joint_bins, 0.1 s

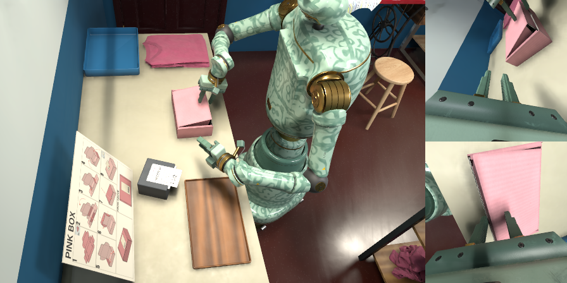R joints 61 21 -71 115 92 -129 32, 423 -49 100, 25 2 -97, 97 8 25, 37. L joints 2 27 7 111 112 -69 -119, 466 211 141, 54 -81 -21, -32 3 -95, 24. Torso joints 325. Base. Camera 603 947 1123, -14 -60 -79, -99 11 10

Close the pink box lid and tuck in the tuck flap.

131 126 128 118 142 127 125 86 121 130 140 129 128 126 127 55 128 128 128 128
